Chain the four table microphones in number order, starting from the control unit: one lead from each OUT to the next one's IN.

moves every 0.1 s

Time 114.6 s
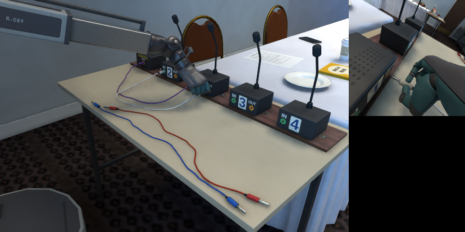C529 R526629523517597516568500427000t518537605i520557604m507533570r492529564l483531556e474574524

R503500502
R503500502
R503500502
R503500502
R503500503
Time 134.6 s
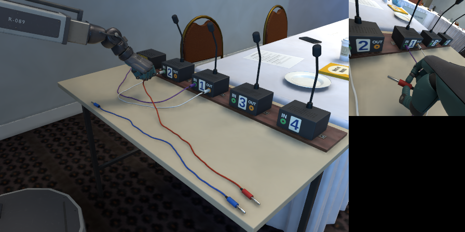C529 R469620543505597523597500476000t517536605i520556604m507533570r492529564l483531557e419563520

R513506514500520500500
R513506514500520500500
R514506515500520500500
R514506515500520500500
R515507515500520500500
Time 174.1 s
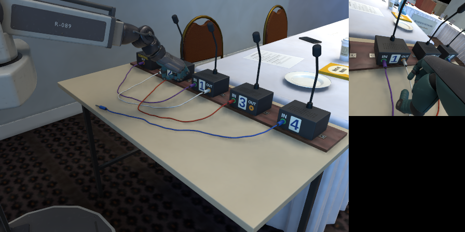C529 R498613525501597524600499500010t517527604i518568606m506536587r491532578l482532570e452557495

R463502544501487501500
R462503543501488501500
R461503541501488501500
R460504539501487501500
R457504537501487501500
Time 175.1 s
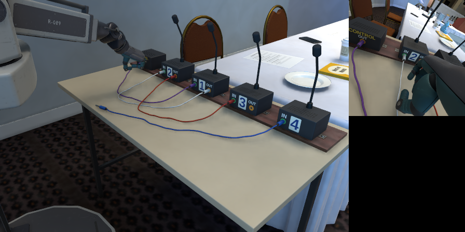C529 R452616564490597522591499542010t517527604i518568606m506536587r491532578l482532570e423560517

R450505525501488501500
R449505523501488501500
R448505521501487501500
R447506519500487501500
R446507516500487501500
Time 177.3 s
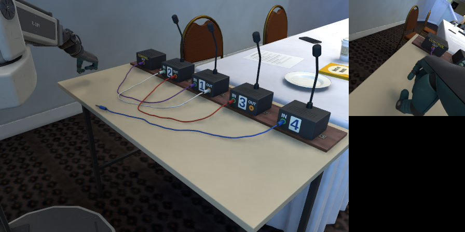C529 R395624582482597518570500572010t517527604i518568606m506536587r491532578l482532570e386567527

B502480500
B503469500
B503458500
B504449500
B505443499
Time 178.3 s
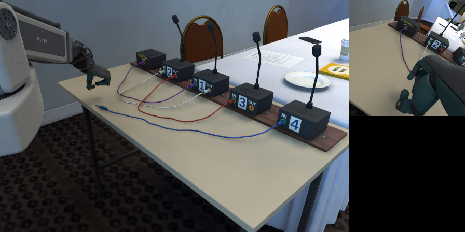C529 R420624531482597518570500572010t517527604i518568606m506536587r491532578l482532570e410567480

B505435500
B505439500
B505446500
B504454499
B503464500
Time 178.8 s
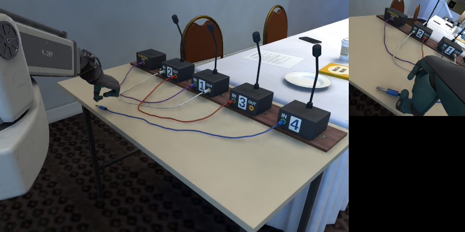C529 R434624505482597518570500571010t517527604i518568606m506536587r491532578l482532570e423567453

B502473500
B501484500
hold
hold
hold
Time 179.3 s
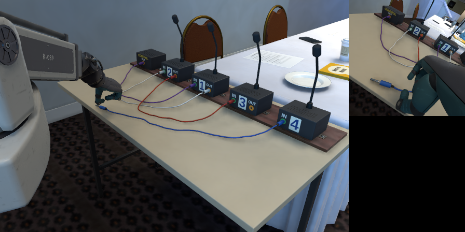C529 R436624501482597518570500572010t517527604i518568606m506536587r491532578l482532570e426567446

hold
hold
R495506507500496500500
R488514516500491500500
R486521518500488500500
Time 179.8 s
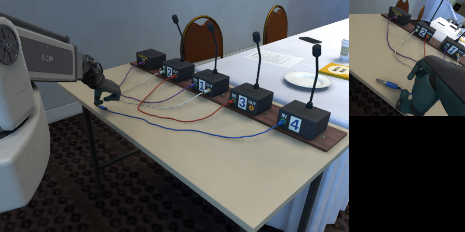C529 R432628505481597516564500577010t517527604i518568606m506536587r491532578l482532570e426569449

R488524515500488501500t500502500i500498500
R492524510501491501500t500505500i500495499
R497520505
R500511501i501495499
Ri501495499
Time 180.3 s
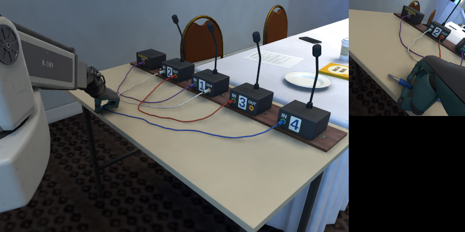C529 R429638509478597515556500583003t517532604i518563605m506536587r491532578l482532570e426579454

Rt501501500i501495499
Rt500502500i500495499
Rt500503500i500496499
Rt500504500i501496499
Rt501502498i501497498
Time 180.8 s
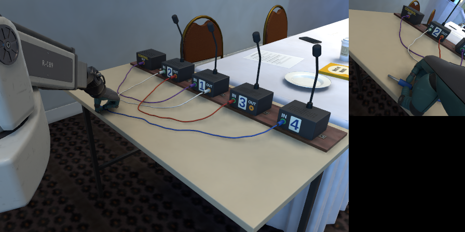C529 R429638508478596515556500583000t517534605i519558604m506536587r491532578l482532570e426579454

R501500499t501509494i502491494m500499496r500499496l501499498
Rt502516489i503485489m500498496l502499496
Rt502517490i503484489m500498496r500499496
R502496499t502519489i504484489m500498496r500499496l502500496
R504486498t501519487i503484489m500498496r500499496l501500496
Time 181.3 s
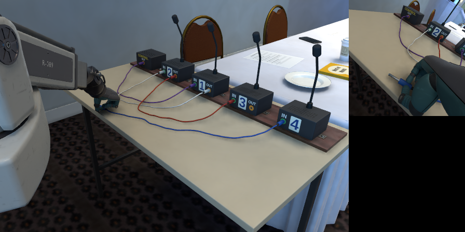C529 R429637508478597515556500583000t518536605i519556603m506534581r491530574l483531565e426578454

R509475496500501500500t502519487m500499496r500499496l501499496
R521467490500504500500m500499496r500499496l501499496
R532467485499509500500m500499496r500499496l501500496
R538473482500515500500m501499496r500499496
R539480482500518500500m501499496r500499496l500500498
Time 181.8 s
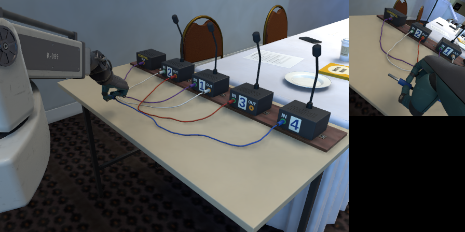C529 R443622502481597518568500573000t518536605i520556603m507532575r492529568l484531559e432566448

R540486482500519500500m500499496r500500496l500500498
R540490482500520499500
R541492482500521499500t502518486m500500497r500500496
R541493483499520499500
R541495484499520499500
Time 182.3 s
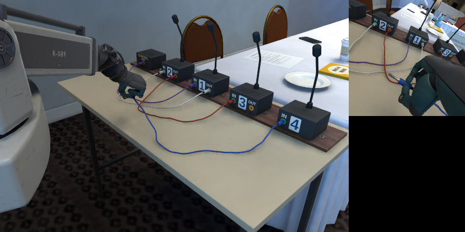C529 R463617493488597523589500546000t518537605i520556603m507532571r492528565l483531556e440561443

R541497483500520499500
R542498483500520500500
R542499484499520500500
R542500485499520499500
R542500485499520499500
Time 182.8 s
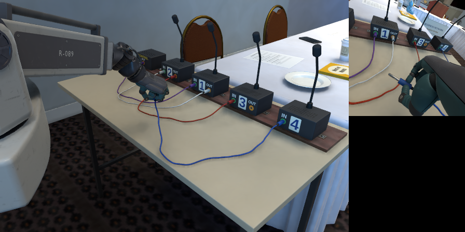C529 R484616485496597525599501512000t518537605i520556603m507532571r492528565l483531556e450560443

R542501486500520499500
R542502487500520499500
R543503487499520500500
R543504488499520500500
R543505488499520499500
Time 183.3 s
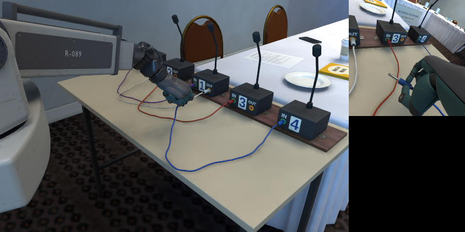C529 R506618478505597524597501477000t518537605i520556603m507532571r492528565l483531556e464561447

R543505489499520499500
R543506490500520500500
R543507492500520500500
R544507494499520499500
R544507495499520499500
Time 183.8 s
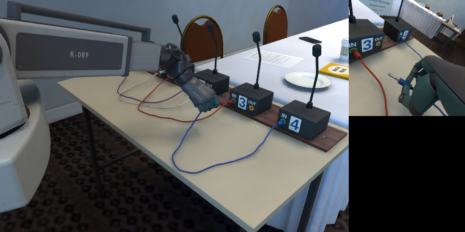C529 R528621474513597520583500445000t518537605i520556603m507532571r492528565l483531556e482565455

R543509497500519500500
R544510500500519500500
R546512505499516500500t501519485i503484489m500501499
R544513509499511500500
R536513511500506500500
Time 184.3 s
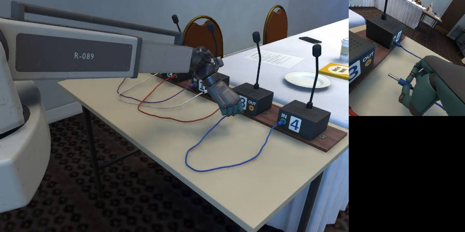C529 R551627475517597515565500424000t518537605i519556604m507533570r492528565l483531556e505571467

R524509510
R512504506
hold
hold
hold
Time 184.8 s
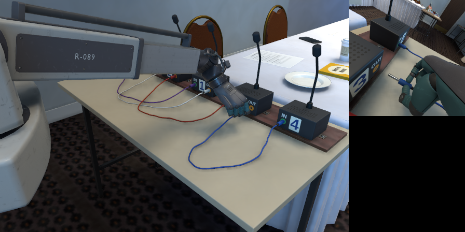C529 R555629478518597515564500424000t518537605i519556604m507533570r492528565l483531556e511573470

hold
hold
R500500499
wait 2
R500500500
R502500501
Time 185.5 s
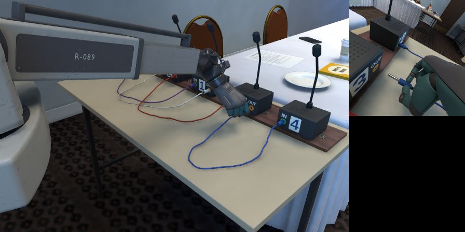C529 R555629478518597515565500424000t518537605i519556604m507533570r492528565l483531556e511573470

R504501502500499500500
R505501502500498500500
R505501502
R505500503501499499500
R506500503501498499500
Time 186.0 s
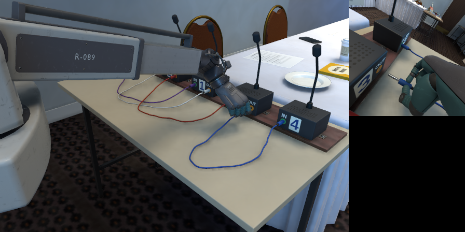C529 R557629479518597516566500425000t518537605i519556604m507533570r492528565l483531556e512574471

R505500503
R505500503t502519484i503484489
R505500503
R505500503500499500500
R505500503
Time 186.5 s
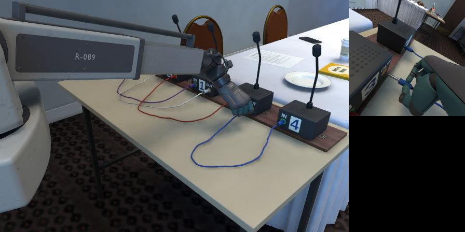C529 R559630481518597517568500426000t518537605i520557604m507533570r492528565l483531556e514574472

R505500503
R505500503
R504500502
R503500502
R503499502
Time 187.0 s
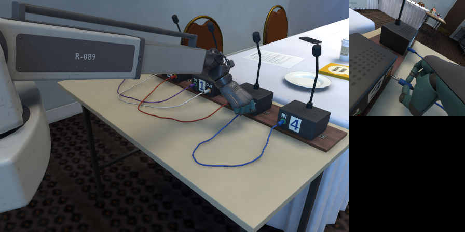C529 R561630483518597517568500427000t518537605i520557604m507533570r492528565l483531556e516574474

R504499502
R504500502
R503500502
R503500501
hold
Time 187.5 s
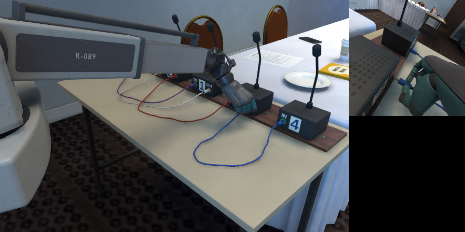C529 R563629484518597517568500426000t518537605i520557604m507533570r492528565l483531556e517574475

hold
R501500500
Rt502519483
R503500501
R504499503t502520482i503483488
R506499505
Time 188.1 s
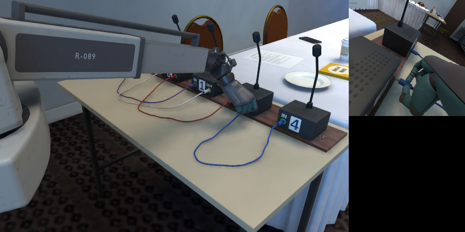C529 R563629485518597517568500426000t517537605i519557604m507533570r492528565l483531556e518574476

R507500506
R508500506
R507500506
R508500507
R510500508
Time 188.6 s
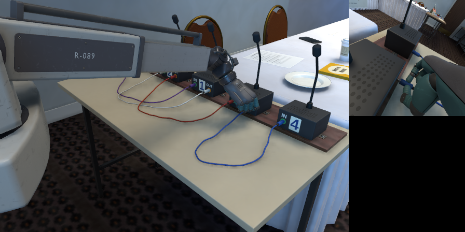C529 R566629486519597517567500426000t516538605i519557604m507533570r492528565l483531556e520574478

R511500509t504518486i504481485
R509500508
R506500506
R506500505
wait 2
R503500503t503511494i503489493r500500499
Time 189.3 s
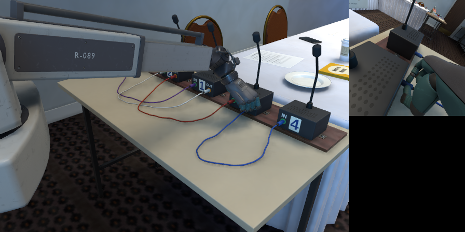C529 R567629488519597517567500426000t515538605i519557604m507533570r492528565l483531556e522574479

R501500501t500501499i500499499r500500499
R500500500t500499500i500501500r499500500l499500500
R499500500r499500500l500500499
Rt500499499i500501500r500500499l501500500
Rr501500500l501500500
R501501499t500495500i500503501
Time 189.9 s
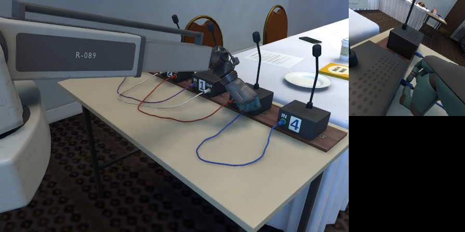C529 R566629488518597517568500426000t515536604i519560604m507533570r492528565l483531556e521574479

Rt501493500i499508501m500501507r500500504l500500505
Rt501492500i498511501m499502509r499502509l499501511
Ri499507501m499502509
Rt501498500i499502500m499503508r500501505l500500504
Ri500499500m500502505r500501503l500501502
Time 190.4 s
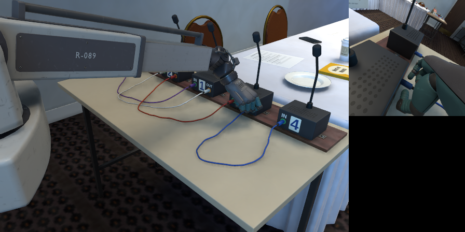C529 R567629488518597517568500427010t517527604i517570606m506535581r492530574l482531565e521574479

Rt501500500r500501503l500501502
Rm500501503r499501503l500501506
hold
Rt500499500
R498494498t500495500i500504500m500500502
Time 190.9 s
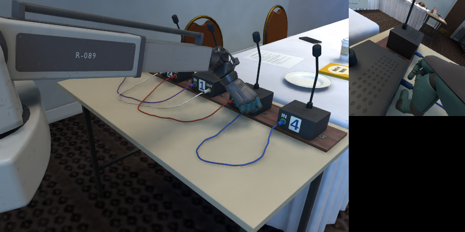C529 R566629488518597517568500427011t517527604i517569606m506536585r491531578l482532570e521574479

R495485495t499493501i499507499
R491475491t499490502i499510500
R487467487t498489506i498510506m500500501
R481463482t498490507i499506507
R476462478i499506507
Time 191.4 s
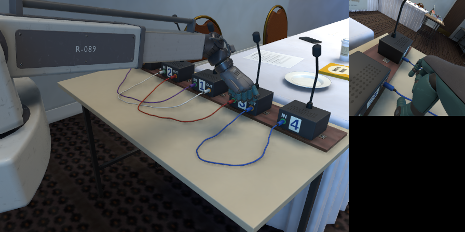C529 R559614481518597517568500427032t515512611i515582611m506536586r491531578l482532570e515562473

R472467475t499496503
R469474472
R467483470
R467489470
R473492474
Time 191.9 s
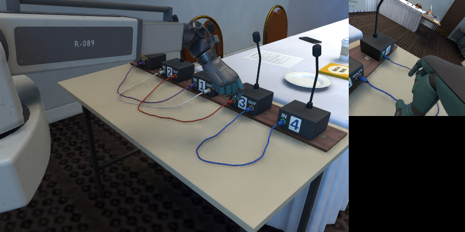C529 R542603467519597517568500427036t515510613i515585614m506536586r491531578l482532570e499551458

R480493481
R489495489
hold
hold
hold
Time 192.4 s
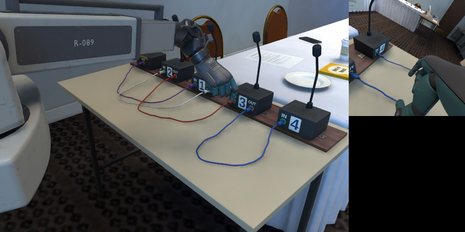C529 R538602463518597517568500426036t515510613i515585614m506536586r491531578l482532570e493549453

hold
hold
hold
hold
hold
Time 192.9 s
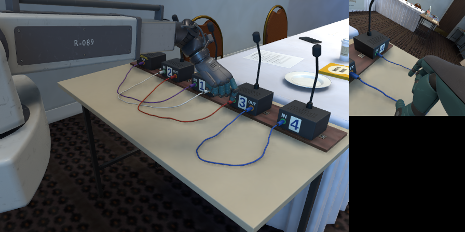C529 R538602463518597517568500426036t515510613i515585614m506536586r491531578l482532570e493549453

hold
hold
hold
hold
hold
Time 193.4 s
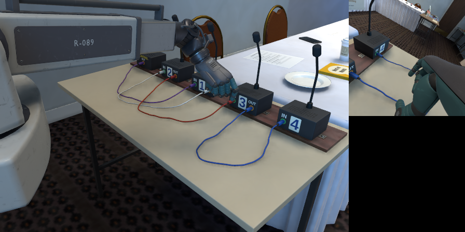C529 R538602463518597517568500426036t515510613i515585614m506536586r491531578l482532570e493549453

done
